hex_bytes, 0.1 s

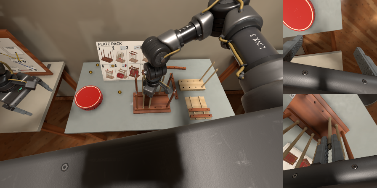R 55 557 303, 1 100 0, -46 0 -89, 9. L -439 441 210, 0 100 0, -33 0 -94, 110. Base. Head -11 61. Camera 1574, 0 88 48, 100 0 0

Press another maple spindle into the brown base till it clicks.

7F3800837800800800FFF800800800800800800000800800800800800
